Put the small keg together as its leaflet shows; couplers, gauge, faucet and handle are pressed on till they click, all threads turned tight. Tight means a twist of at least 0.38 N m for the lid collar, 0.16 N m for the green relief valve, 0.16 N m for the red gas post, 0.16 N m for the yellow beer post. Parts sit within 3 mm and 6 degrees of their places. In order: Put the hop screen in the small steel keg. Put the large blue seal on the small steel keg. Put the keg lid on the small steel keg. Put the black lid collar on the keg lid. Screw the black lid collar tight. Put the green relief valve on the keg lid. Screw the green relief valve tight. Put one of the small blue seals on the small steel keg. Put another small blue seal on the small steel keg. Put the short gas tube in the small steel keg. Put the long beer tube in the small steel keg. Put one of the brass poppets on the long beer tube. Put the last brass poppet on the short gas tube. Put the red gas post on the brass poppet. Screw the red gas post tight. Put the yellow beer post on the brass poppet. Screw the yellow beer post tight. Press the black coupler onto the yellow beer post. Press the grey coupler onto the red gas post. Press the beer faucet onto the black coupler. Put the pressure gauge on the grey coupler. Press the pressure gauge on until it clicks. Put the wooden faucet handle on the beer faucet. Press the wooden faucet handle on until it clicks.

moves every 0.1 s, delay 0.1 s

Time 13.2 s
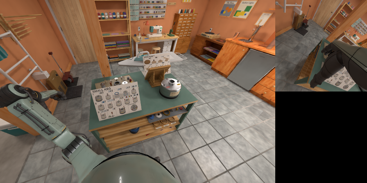C544 R369622342500600500480500598115t519487648i527625649m505626650r484626645e428629284 E488544

hold
Rm500498500
Ri497500500m500477498r500488501
Ri495500500m501448482r500451492
Ri493500499m502437455r502430465
Rm502455450r503442438
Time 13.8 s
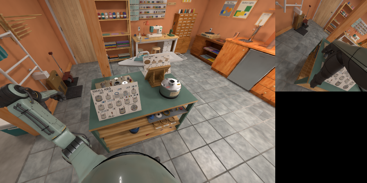C544 R369622342500600500480500598105t519487648i524625649m505597645r484605646e428629284 E488544

Rm502482466r503474446
hold
Rm500499493
Ri500501500m500499494
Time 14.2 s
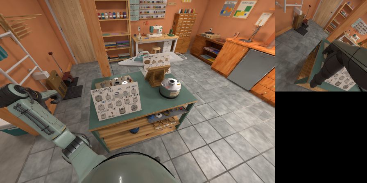C544 R369622342500600500480500598081t520487647i520621650m508553595r486548582e428629284 E488544

R495505506500498500500t500503501i500497500
R488512514501495500500t500507501i500493500
R482518522501492500500t500510501i500491500
R477522528501491501500t500511500i500491500
